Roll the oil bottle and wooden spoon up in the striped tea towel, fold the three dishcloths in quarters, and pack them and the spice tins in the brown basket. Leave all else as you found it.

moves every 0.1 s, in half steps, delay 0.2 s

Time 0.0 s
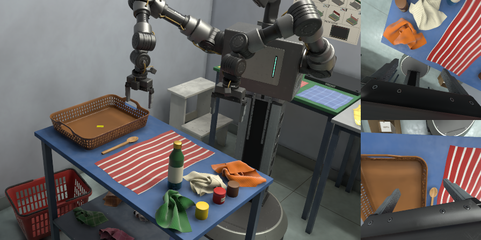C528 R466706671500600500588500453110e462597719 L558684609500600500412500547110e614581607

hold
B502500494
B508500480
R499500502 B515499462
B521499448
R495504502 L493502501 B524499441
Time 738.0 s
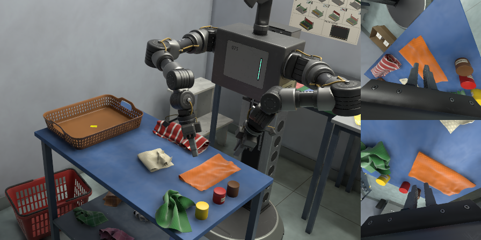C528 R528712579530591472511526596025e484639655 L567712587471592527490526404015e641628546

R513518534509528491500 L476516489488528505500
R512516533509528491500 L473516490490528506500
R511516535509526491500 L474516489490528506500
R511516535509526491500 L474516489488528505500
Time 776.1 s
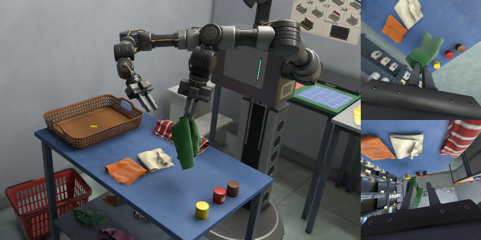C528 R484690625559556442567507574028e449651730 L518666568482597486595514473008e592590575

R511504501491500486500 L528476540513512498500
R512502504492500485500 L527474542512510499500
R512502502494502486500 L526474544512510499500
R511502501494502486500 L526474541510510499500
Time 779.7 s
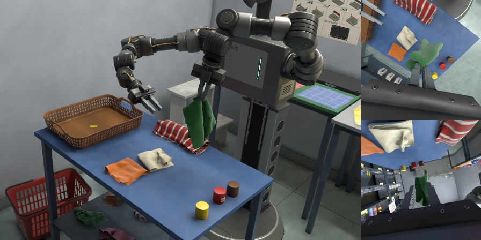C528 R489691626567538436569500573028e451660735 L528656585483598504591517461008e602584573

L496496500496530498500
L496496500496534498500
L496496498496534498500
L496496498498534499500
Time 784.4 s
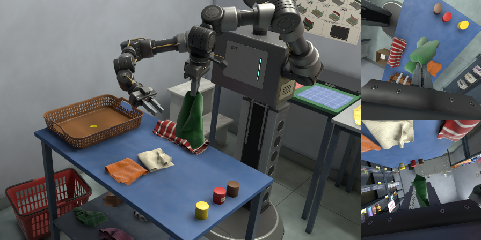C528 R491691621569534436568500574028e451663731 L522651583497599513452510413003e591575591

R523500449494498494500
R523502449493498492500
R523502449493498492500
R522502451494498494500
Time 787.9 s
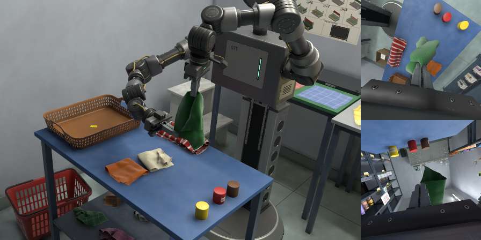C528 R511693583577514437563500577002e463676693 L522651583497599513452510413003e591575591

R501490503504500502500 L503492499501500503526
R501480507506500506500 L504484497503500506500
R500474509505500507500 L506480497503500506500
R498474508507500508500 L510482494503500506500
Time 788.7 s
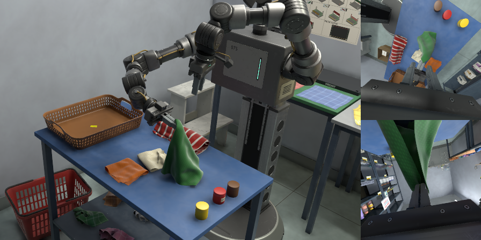C528 R511685586575526439564500577002e460668694 L525646581489598517452510413029e597574587

R498452517516502520500 L541492474507502513500
R495452518516502520500 L538492475507502513500
R495454518517502518500 L537492474507502513500
R496452516518500521500 L537492472509502514500
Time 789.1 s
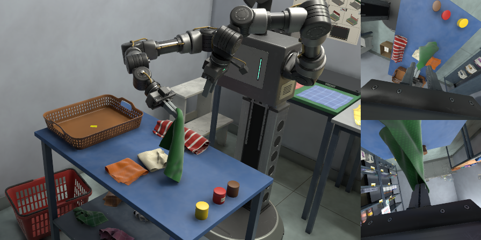C528 R510675589569544442565500576002e456653693 L534645575480595522449509414029e612575577

R499454515518500521500 L540494472509502514500
R499454515516502520500 L541496474507502513500
R503456515516502520500 L535504482509502514500
R509460514519500519500 L528514490509502516500
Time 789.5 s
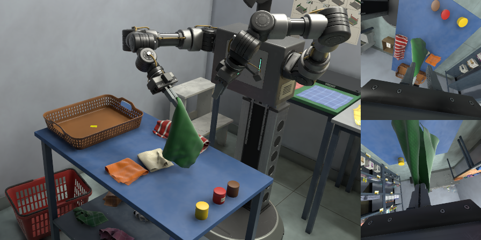C528 R509665593560561448566500575002e457636691 L542644569471591528447509416029e626578570

R510460510521502520500 L528524490510502519500
R511462508520502522500 L529524488510502519500
R513460509518500521500 L529524488513502518500
R511460513518500521500e549410476 L528522490513502518500
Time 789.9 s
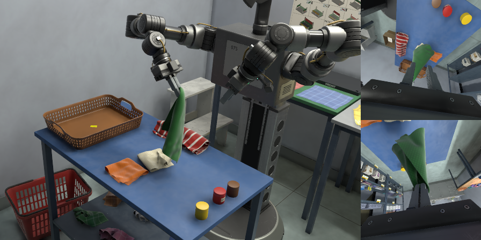C528 R511657595549575457567499574002e461620686 L548647566460585535445508417029e639585563

R511462513519502519500e557404483 L527522492510502519500e559558475
R509460512520502522500e566404483 L527522492510502519500e557560478
R512462511520502522500e574410481 L529524488510502519500
R512462511518502521500e579416484 L529522488510502519500
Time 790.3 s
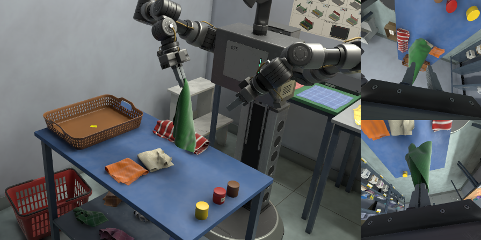C528 R513648598537587468567499574002e472602681 L554652564449575542442507419029e652597557

R510462510518502521500e585422485 L528522490510500519500
R509464512517500518500e588432484 L524524493510500519500
R505476507511500513500 L513526500514502521500
R501492503 L505530507515504524500
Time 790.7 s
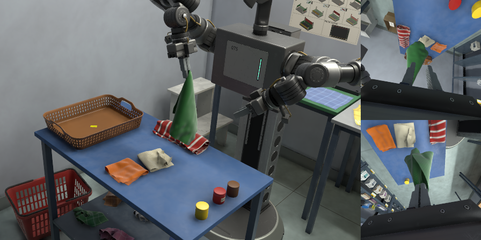C528 R515640600522596480568499573002e488584677 L560657562439564548441504419029e664608555

L499532511515504526500
L496530512517502527500
L498528512517502527500
L501526510515500526500
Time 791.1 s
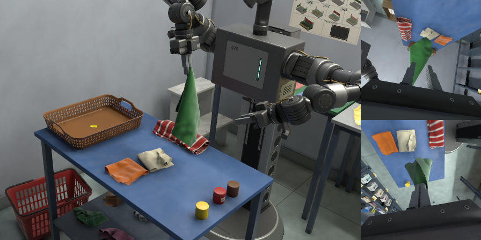C528 R516638601518597484568500573002e496578676 L561664563431546555439502421029e671621553

L503518506509500516500
L501506503
hold
hold
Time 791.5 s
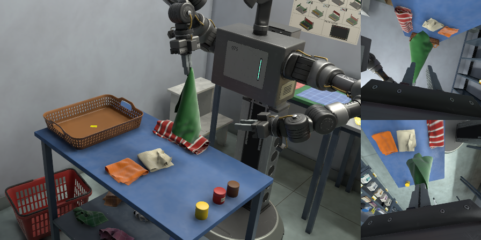C528 R516638600518597484568500573002e496578676 L562668565425531559438500422029e675631553

hold
hold
hold
L500500500
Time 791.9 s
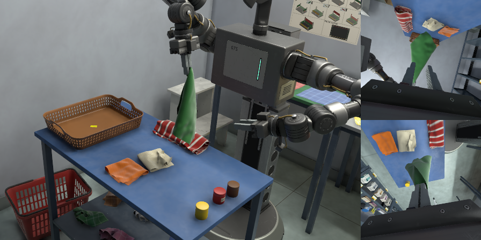C528 R516638601518597483568500573002e496578676 L561668565425531559438500422029e674631553

L500500500
hold
hold
hold
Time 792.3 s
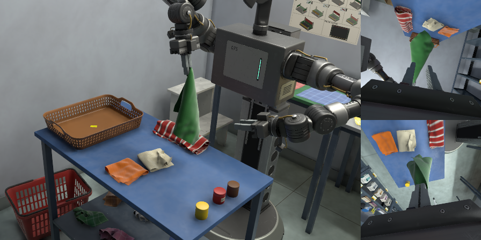C528 R516638601518597483568500573002e496578676 L561668565425531559438500422029e675631553

hold
hold
hold
hold
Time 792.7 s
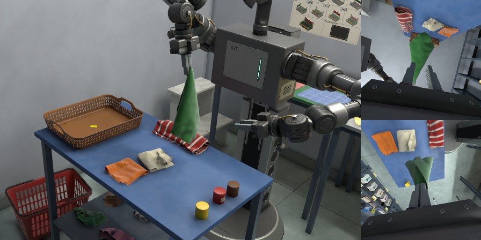C528 R516638601518597484568500573002e496578676 L561668565425531559438500422029e675631553

hold
hold
hold
hold
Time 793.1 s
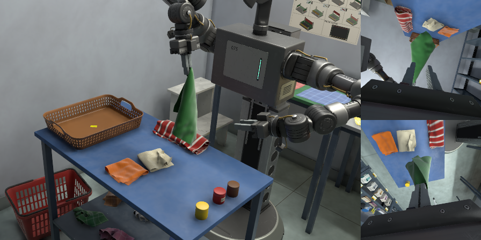C528 R516638601518597483568500573002e496578676 L561668565425531559438500422029e675631553

hold
hold
hold
hold
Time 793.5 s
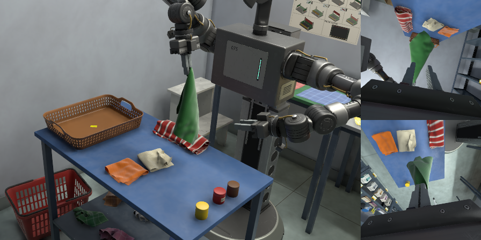C528 R516638601518597483568500573002e496578676 L561668565425531559438500422029e675631553

hold
hold
hold
hold
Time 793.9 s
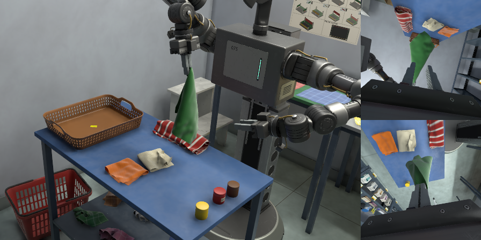C528 R516638601518597483568500573002e496578676 L561668565425531559438500422029e675631553

hold
hold
hold
hold
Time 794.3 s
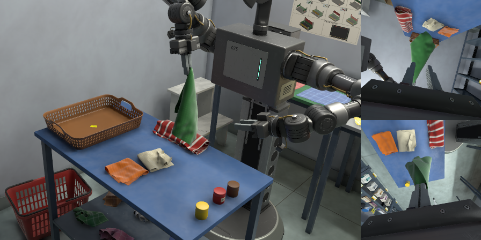C528 R516638601518597483568500573002e496578676 L561668565425531559438500422029e675631553

hold
hold
hold
hold
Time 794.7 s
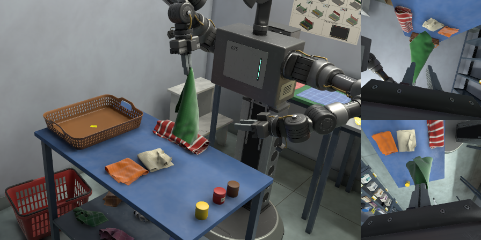C528 R516638601518597483568500573002e496578676 L561668565425531559438500422029e675631553

hold
hold
hold
hold
